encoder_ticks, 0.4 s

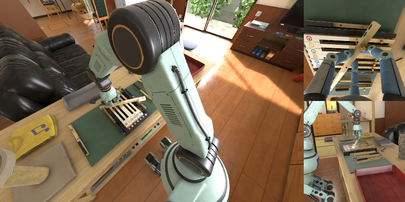R joints -9 20 103 1 45 34, 463 87 125, 3 5 -100, 90 -44 0, 25, tips 0 -9 147, 22 14 146, -22 14 147. Torso joints 195. Base. Camera 28 159 673, 41 -40 -82, -70 -71 0
1946,2272,3219,2064,2559,2431,25,0,-9,147,22,14,146,-22,14,147,195,0,0,2048

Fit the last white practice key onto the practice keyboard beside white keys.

2034,2294,3180,2061,2554,2842,11,0,4,140,17,5,143,-17,5,144,195,0,0,2048
